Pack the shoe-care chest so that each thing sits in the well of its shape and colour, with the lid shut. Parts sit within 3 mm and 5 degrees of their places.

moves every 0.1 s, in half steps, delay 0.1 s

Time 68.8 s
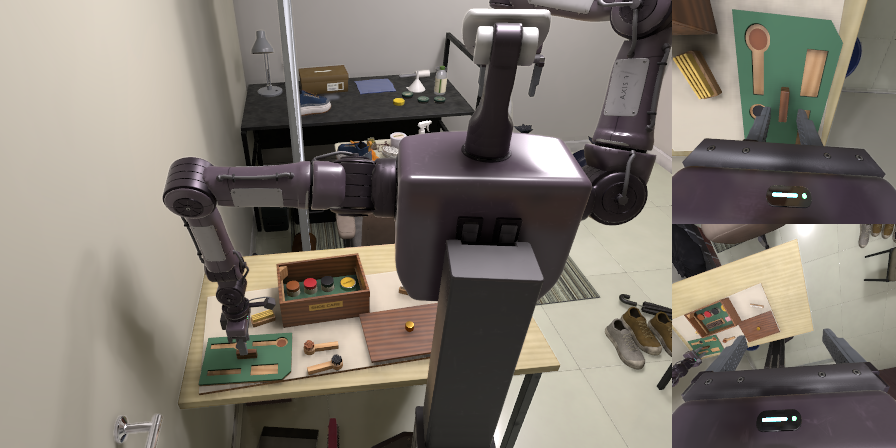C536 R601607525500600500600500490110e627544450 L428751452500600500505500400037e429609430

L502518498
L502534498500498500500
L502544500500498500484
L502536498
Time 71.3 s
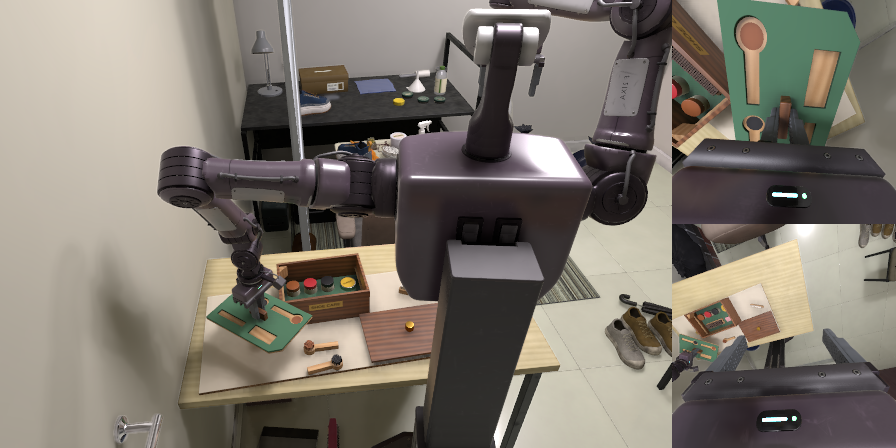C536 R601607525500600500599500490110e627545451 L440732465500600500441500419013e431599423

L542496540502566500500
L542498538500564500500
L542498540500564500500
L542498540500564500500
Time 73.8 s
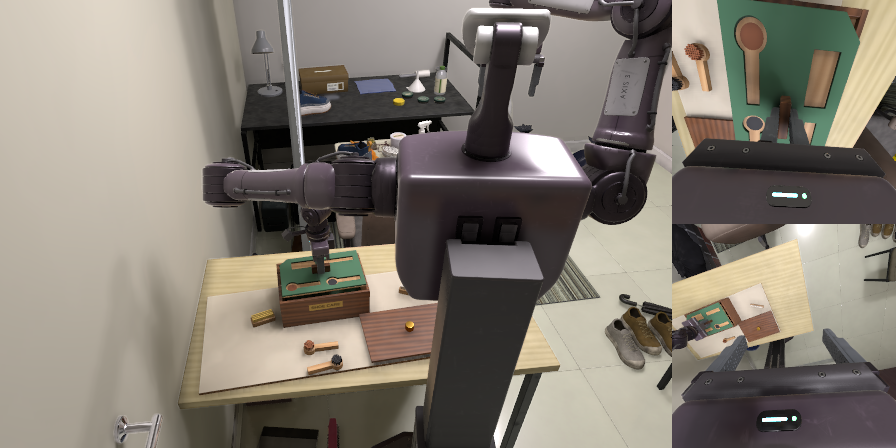C536 R601607525500600500600500490110e627544450 L480733507500600500484500599013e436626460

L502496498
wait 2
L502498496500502502500
L502502496
L502512496
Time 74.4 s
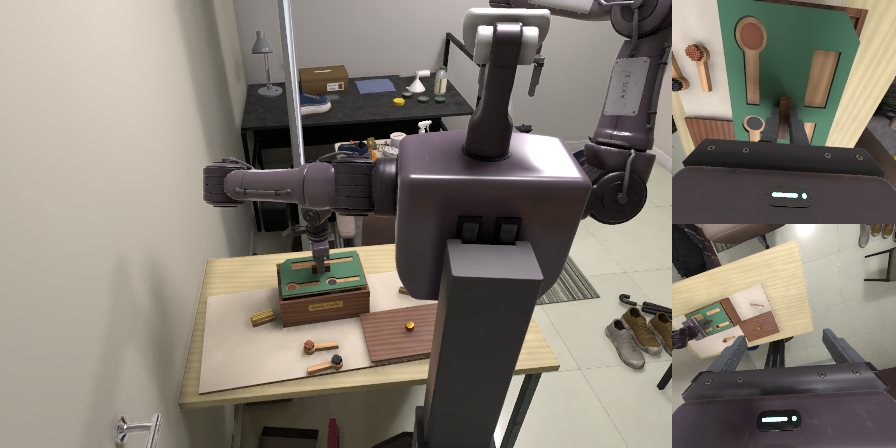C536 R601607525500600500600500490110e627544450 L480733507500600500484500599013e436626460

L500522496
L502526498
L502528498
L502530498
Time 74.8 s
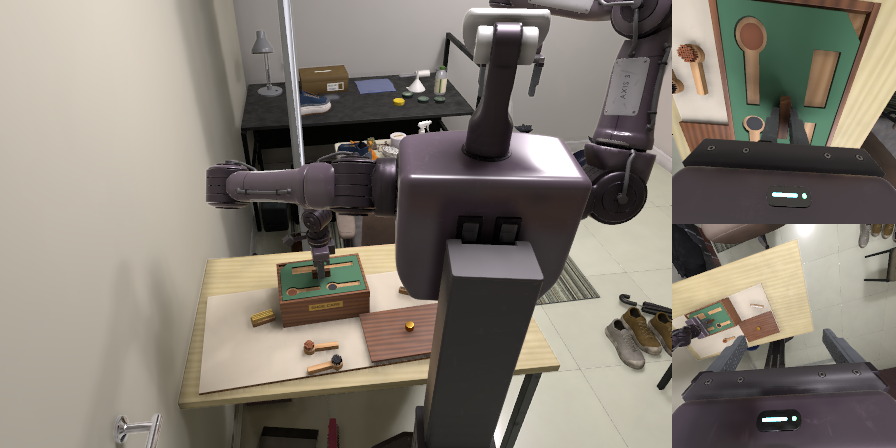C536 R601607525500600500600500490110e627544450 L480738507500600500484500599013e437628461

L502530498
L502526498
L502522496
L502514498
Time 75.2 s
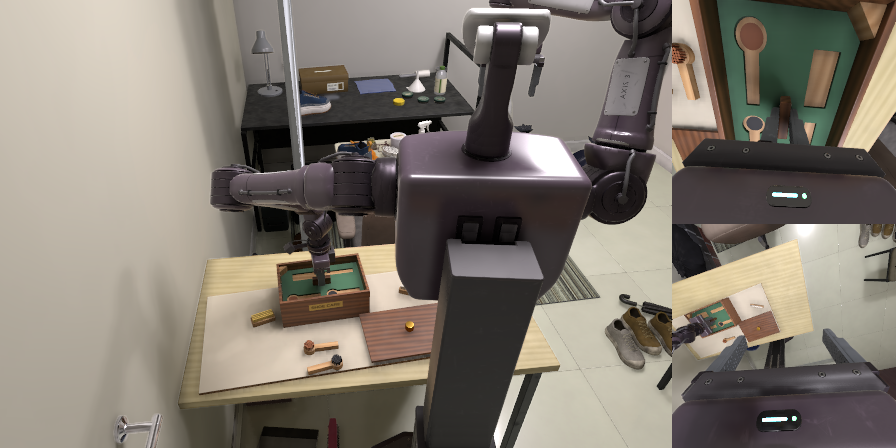C536 R601607525500600500600500490110e627544450 L480745507500600500484500599013e438631463

L500506498
L502500498
hold
hold
L502500498500500500512
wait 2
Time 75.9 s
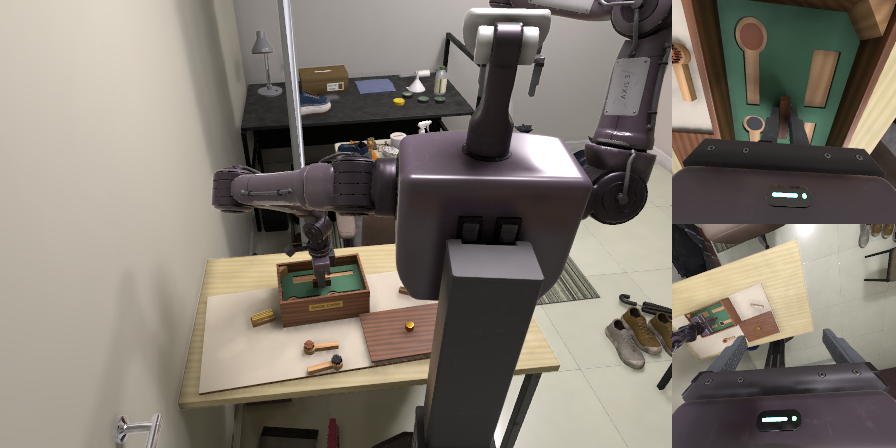C536 R601607525500600500600500490110e627544450 L480747507500600500484500599013e439632463

hold
hold
hold
hold
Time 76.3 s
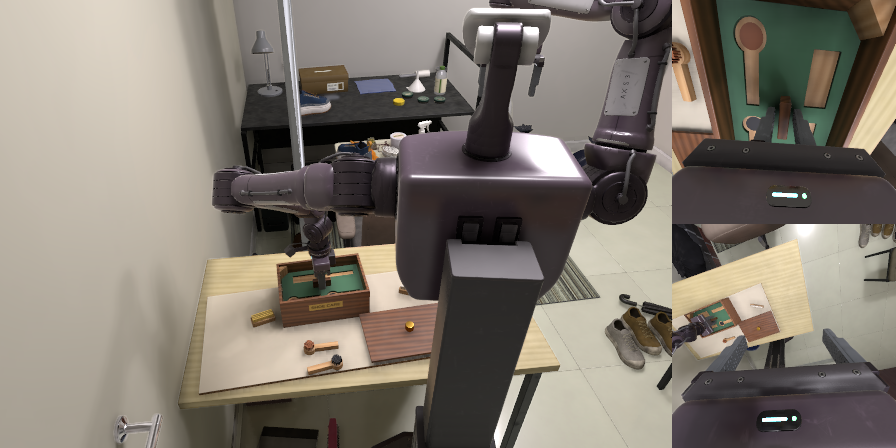C536 R601607525500600500600500490110e627544450 L480747507500600500484500599025e439633463

L502490498
L502478498
L508458498
L518444499500504500515
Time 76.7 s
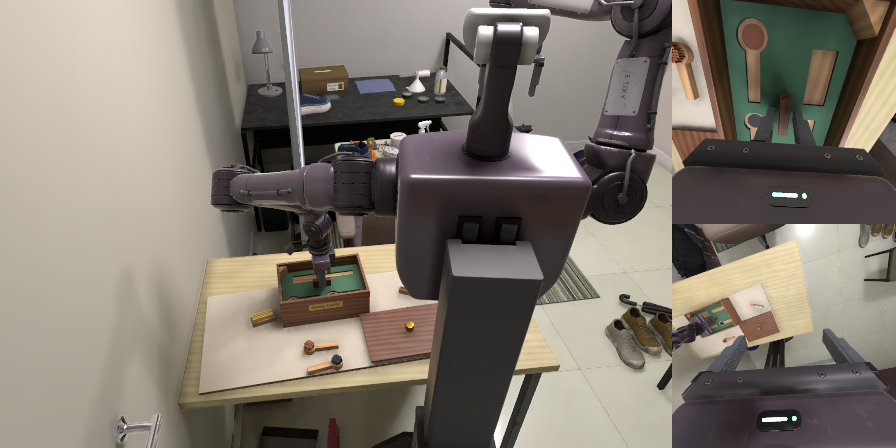C536 R601607525500600500600500490110e627544450 L480744507500600500484500599025e438632463

L542452502500508500500
L566468503500512500500
L588484503500518500500
L598496505500520500500
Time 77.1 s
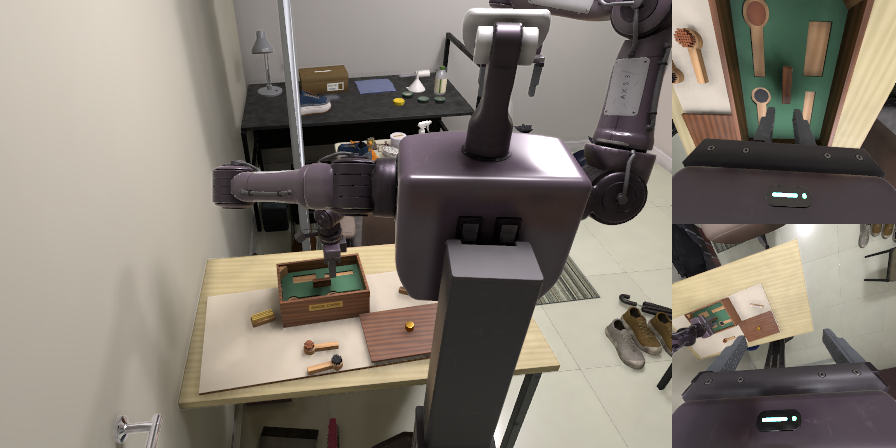C536 R601607524500600500600500490110e627544450 L491735507500600500492500600026e439631465

L600500507500520502500
L600498505500520502500
L600498503500520500500e563524563
L598500505500518500500e569522560
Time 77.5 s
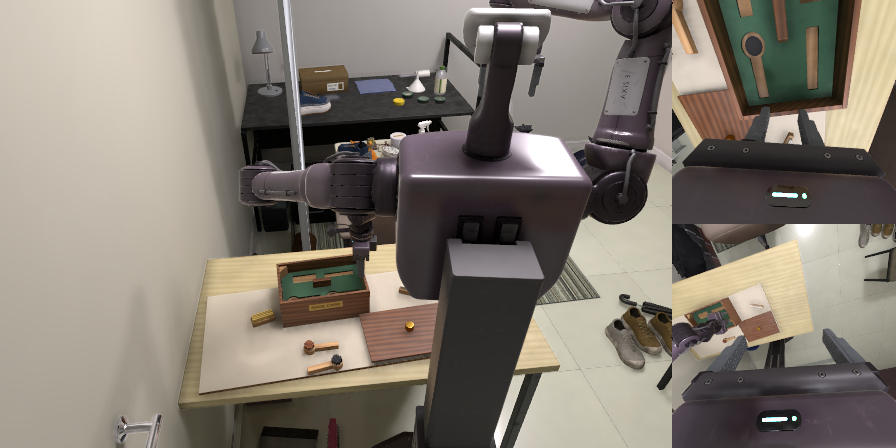C536 R601607525500600500600500490110e627544450 L513735509500600500508500600040e450638477

L598504505500518500500
L598512503500520500500
L592530503500518500500
L586546505500516498500
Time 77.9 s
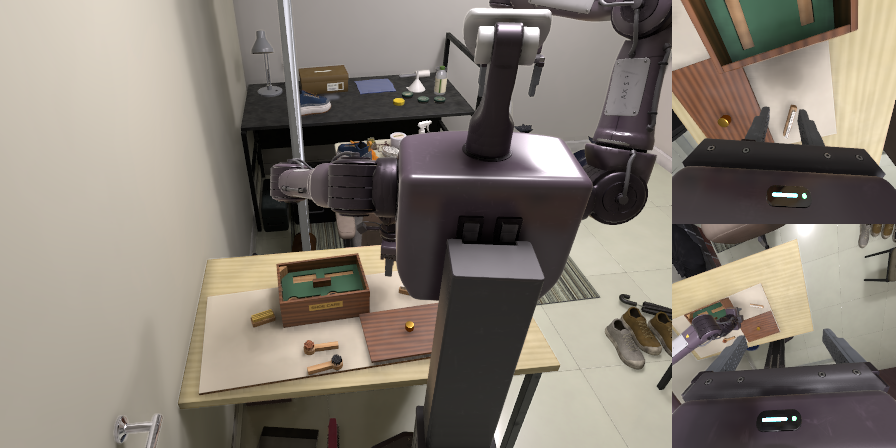C536 R601607525500600500600500490110e627544450 L535738510499600500522500597040e466644489

L578556502500516498500
L566556501502514500500
L542538500502508500500
L520518499500504500500
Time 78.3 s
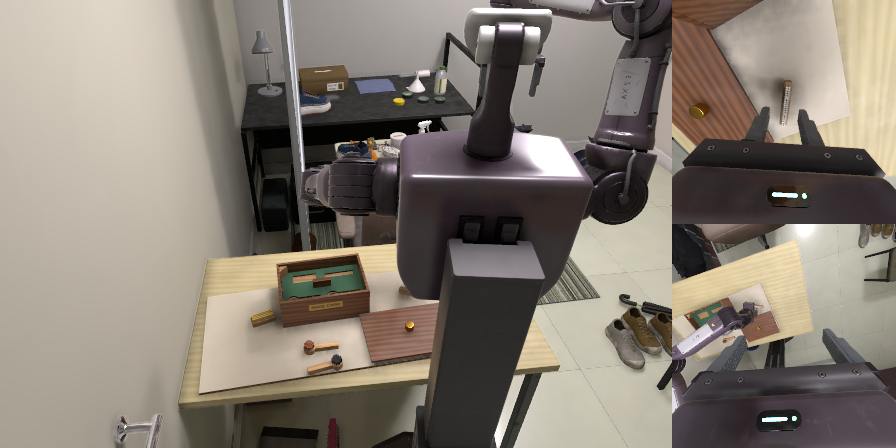C536 R601607525500600500600500490110e627544450 L551750511499600500533501594040e484651494

L508506500
hold
hold
hold
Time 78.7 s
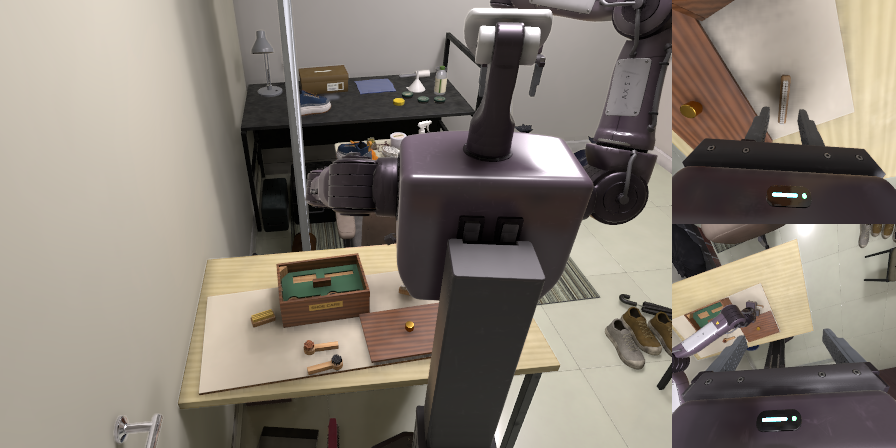C536 R601607525500600500600500490110e627544450 L553751511500600500534501594040e487652494

hold
hold
L498498498
hold
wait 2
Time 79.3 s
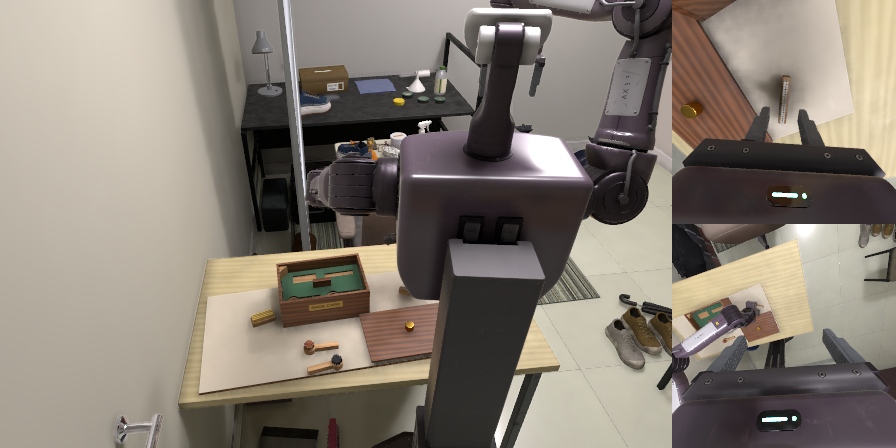C536 R601607525500600500600500490110e627544450 L552751511500600500534501594040e487652494

L498508498
L496520498502500500500
L498538498
L500550498500500500483
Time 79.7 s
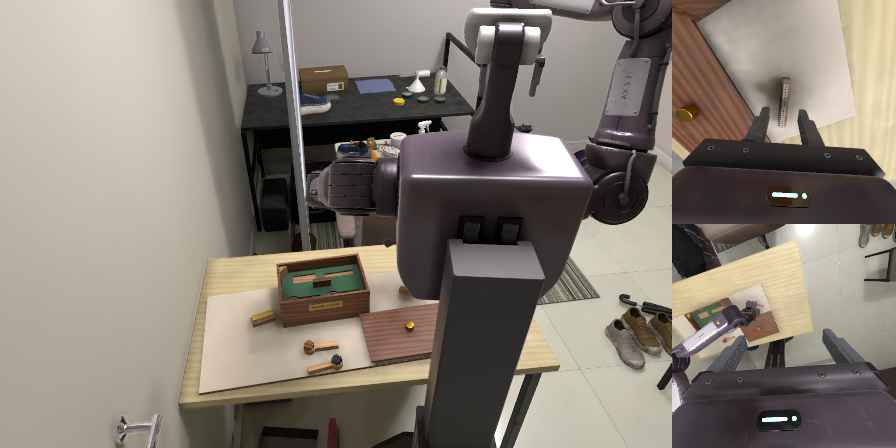C536 R601607525500600500600500490110e627544450 L552755512500600500534500594040e487653494

L500542498
L500526498
L500512498
hold
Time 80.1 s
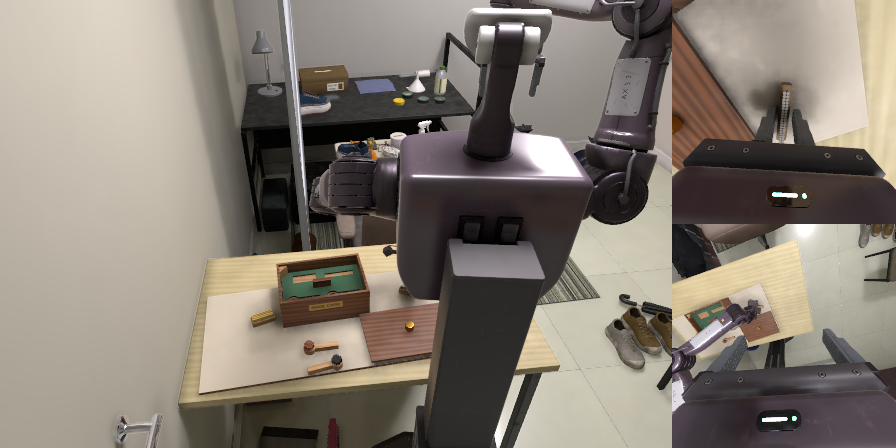C536 R601607525500600500600500490110e627544450 L552763512500600500534500594023e490656492

hold
L500498498502500498477
hold
hold
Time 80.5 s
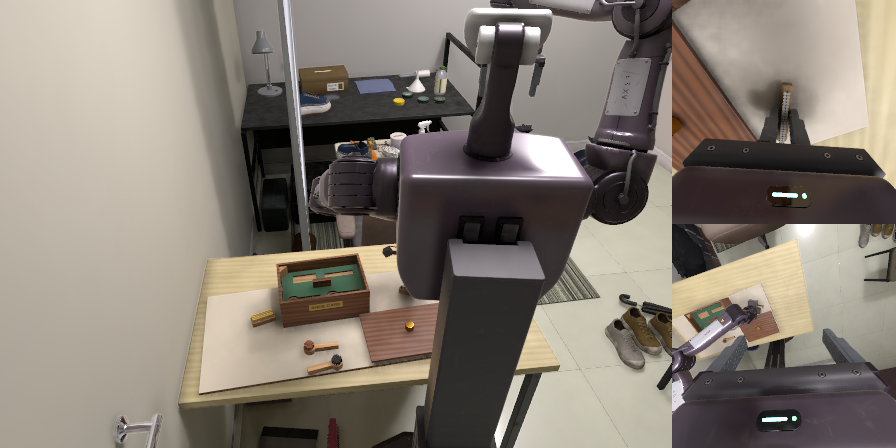C536 R601607525500600500600500490110e627544450 L552763512501600501534499594015e490656492

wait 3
L500492498
L498480498
L488456501500498500500
L474438501500494502500
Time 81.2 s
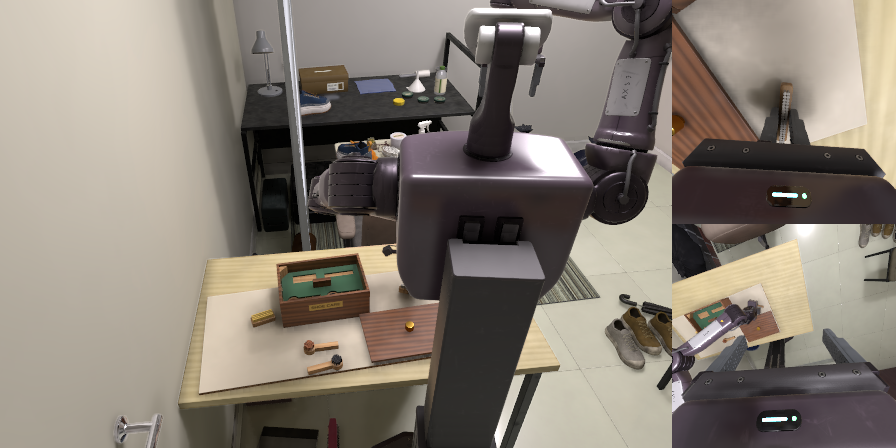C536 R601607525500600500600500490110e627544450 L552761512501600501534499594015e488656492

L454430504500488500500
L436430507498484500500
L426434508498482500500
L424436508500482500500
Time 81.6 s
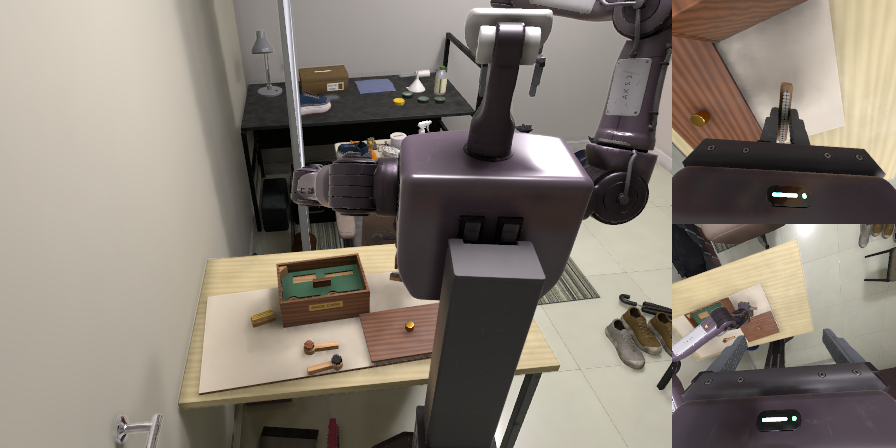C536 R601607525500600500600500490110e627544450 L542747513500600501526499597015e476649492

L422440508500482502500
L420446508498480502500
L414464510498478500500
L409480513500478500500
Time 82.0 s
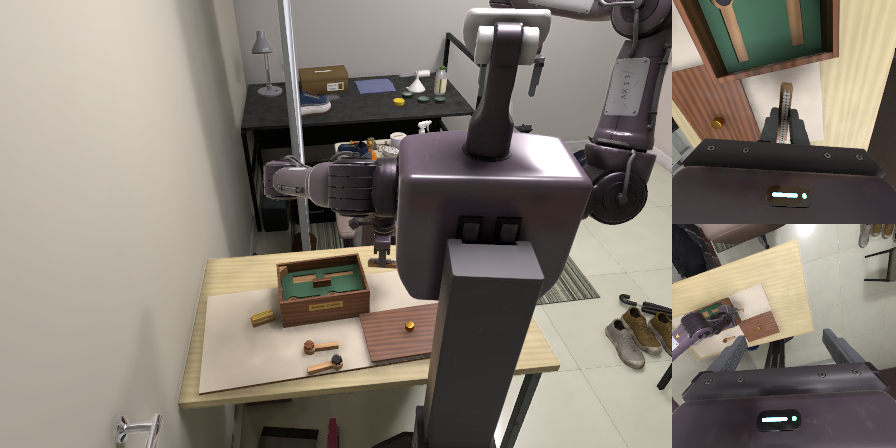C536 R601607525500600500600500490110e627544450 L525733515500600500511500599015e461640487

L406492511500476500500
L406500511500476500500
L416514510500480500500
L432526508500484502500
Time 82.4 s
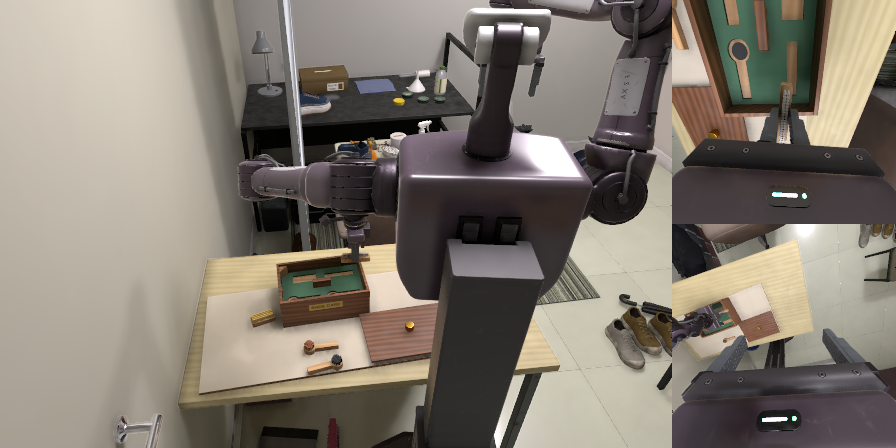C536 R601607525500600500600500490110e627544450 L504731519500600500493500600015e449635478

L456544504500488502500
L482554501
L496542498
L502522498502500500500
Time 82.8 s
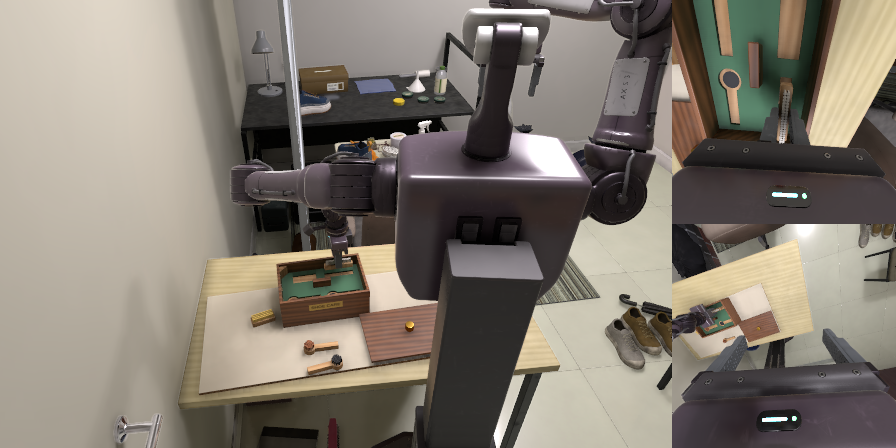C536 R601607525500600500600500490110e627544450 L493741520500600499484501599015e447636474

L502508498
hold
hold
hold
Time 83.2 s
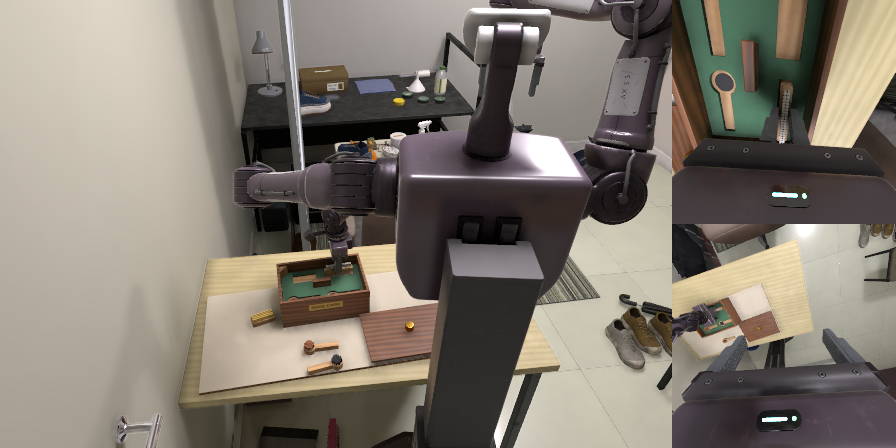C536 R601607525500600500600500490110e627544450 L493744520500600500484500599015e447637474

hold
L502498498
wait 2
L504498496
hold
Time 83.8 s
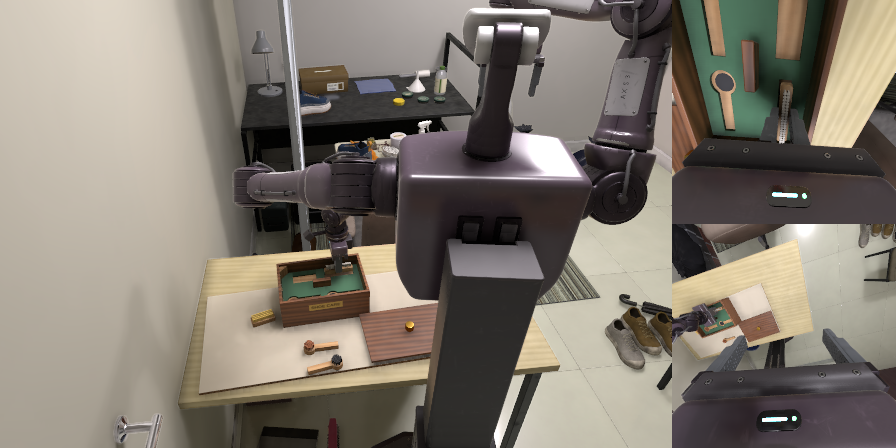C536 R601607525500600500600500490110e627544450 L493744520500600500484500599015e447637474

L502498498
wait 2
L502502498
L500508496
L500514496
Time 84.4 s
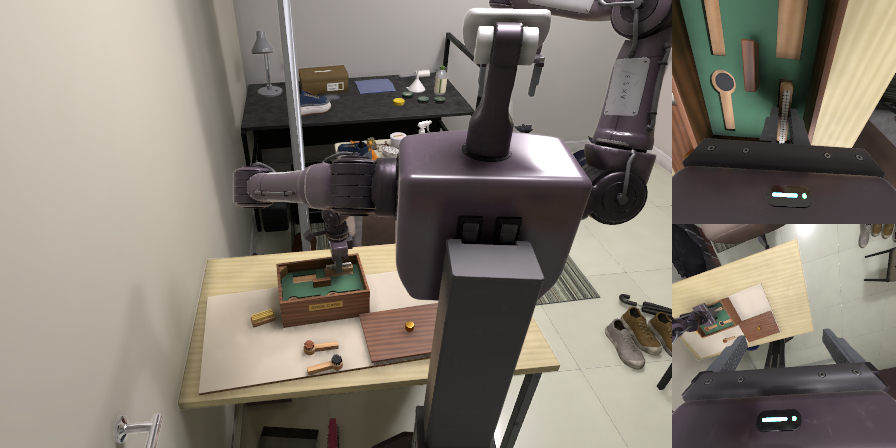C536 R601607525500600500600500490110e627544450 L493744520500600500484500599015e447638475

L502514498
L502510498
L502504498
hold
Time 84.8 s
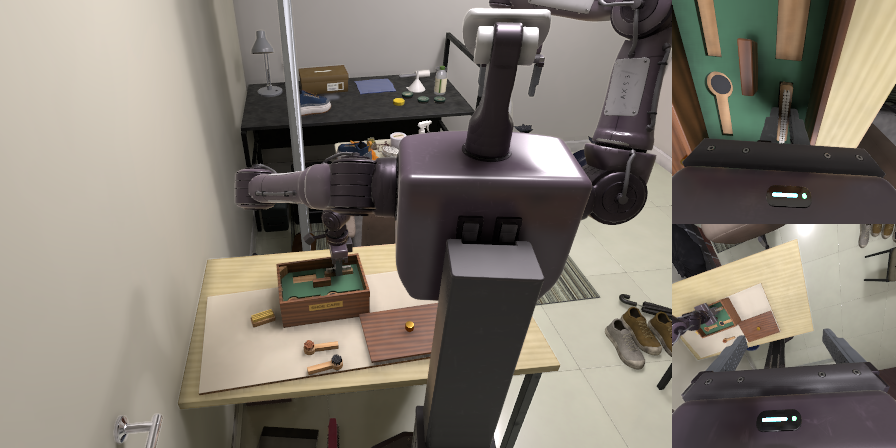C536 R601607525500600500600500490110e627544450 L493747520500600500484500599015e448639475

L502500496502500500500
hold
hold
L502500498500500500512
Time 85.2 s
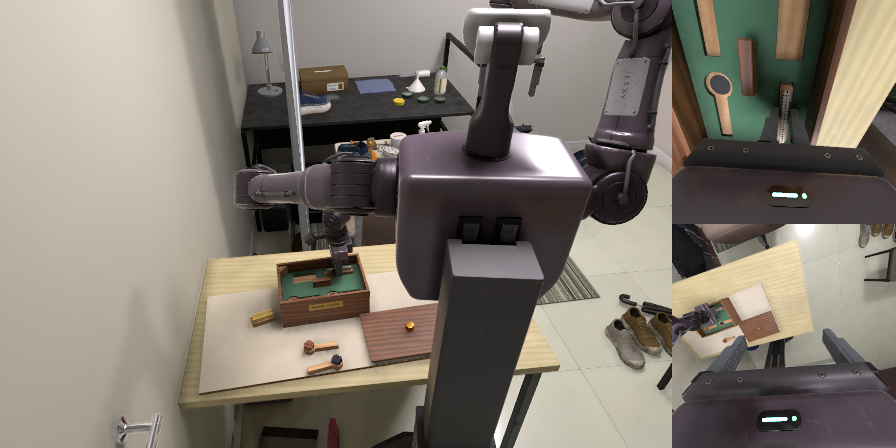C536 R601607525500600500600500490110e627544450 L493747520500600501485499599015e448639475

hold
hold
hold
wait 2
L502492498
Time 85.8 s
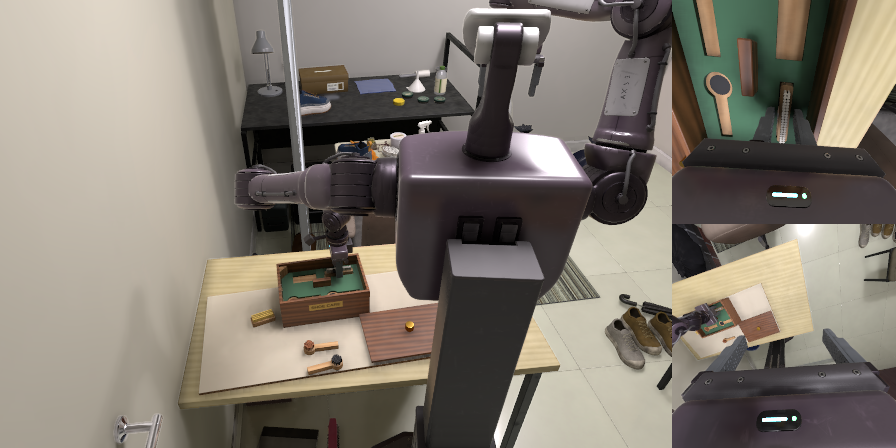C536 R601607525500600500600500490110e627544450 L493748520500600501485499599027e448639475

L502482498
L498466496
L492446492
L473444481500496500527
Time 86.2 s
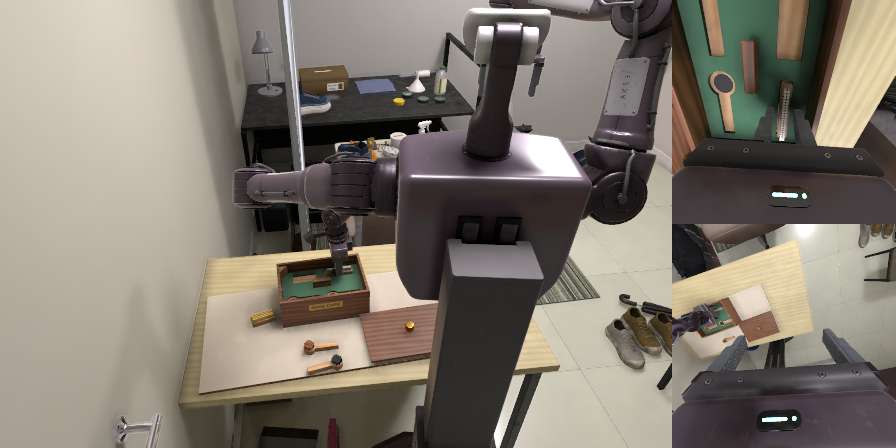C536 R601607525500600500600500490110e627544450 L493744520500600501485499599027e447637474

L446462467500492500500
L426480456498492500500
L417492450498490500500
L413498448500490500500
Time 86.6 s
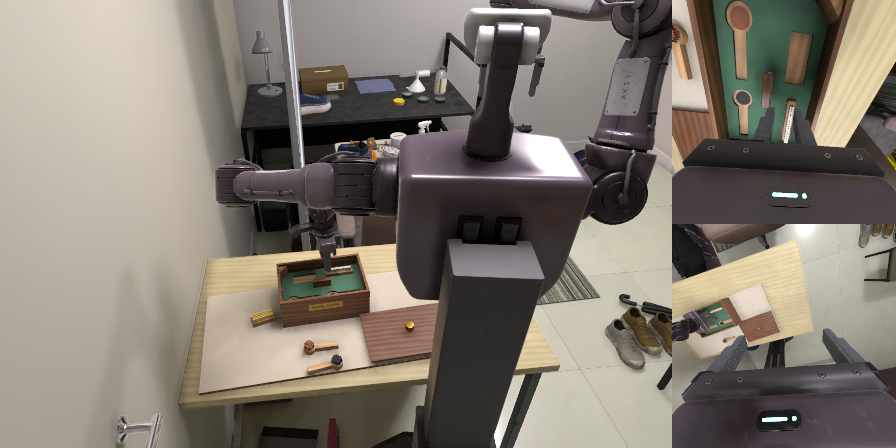C536 R601607525500600500600500490110e627544450 L482735514500600500480500598031e439630465

L413498448500490500500
L413498448500490500500
L413500446500488500500
L413500448500488500500
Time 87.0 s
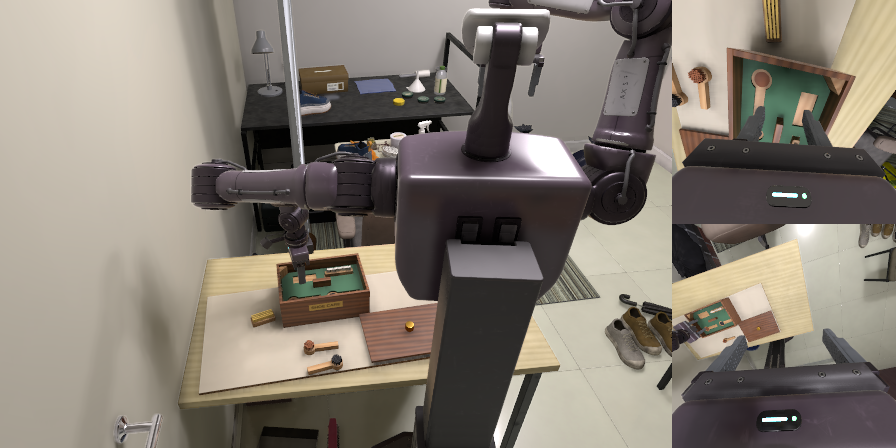C536 R601607525500600500600500490110e627544450 L462735503500600500472500596054e432621450

L411502449500490500500
L417516450500490500500
L430538458500492500500
L448554469500494500500
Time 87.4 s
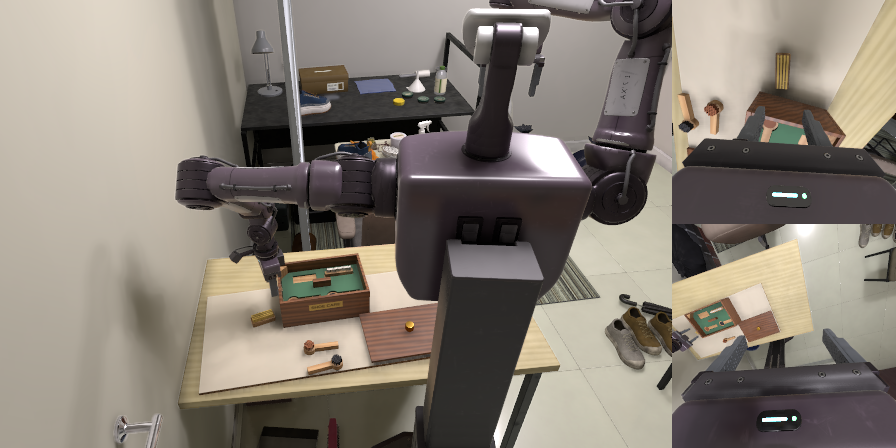C536 R601607525500600500600500490110e627544450 L442737492500600500464500593054e430614441

L473562483
L494552492
L502530498
L502510498
